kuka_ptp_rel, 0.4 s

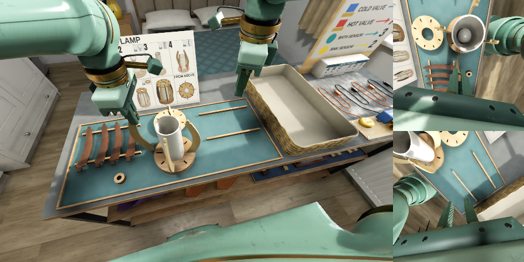R joints 130 46 -107 115 142 -104 34, 442 -198 275, 2 0 -100, 89 -45 2, 26. L joints 115 28 -97 110 135 -104 12, 439 85 229, 1 0 -100, -98 19 -1, 5. Torso joints 280. Base. Camera 160 -17 525, 56 -13 -82, -23 -97 0

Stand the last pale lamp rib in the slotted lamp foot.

R: PTP_REL {A1 0.24, A2 -0.17, A3 0.26, A4 0.14, A5 0.46, A6 -0.49, A7 -0.44}
L: PTP_REL {A1 -0.33, A2 -2.52, A3 -0.11, A4 -0.78, A5 -0.61, A6 0.83, A7 1.29}
L: GRIP(0.0)
